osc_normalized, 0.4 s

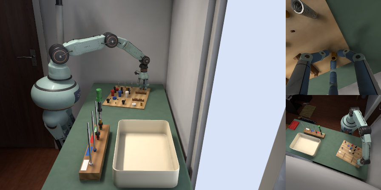R 588 296 30, 0 0 -100, 94 34 0, 26, tips 0 -21 146, 18 10 147, -18 10 147. Base. Camera 528 -1519 776, 3 91 -41, 100 -2 3

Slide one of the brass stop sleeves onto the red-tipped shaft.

[0.000, 0.000, 0.000, 0.000, 0.000, 0.000, 0.85, 0.000, 0.054, -0.003, -0.044, -0.027, 0.000, 0.049, -0.028, 0.001, 0.000, 0.000, 0.000]
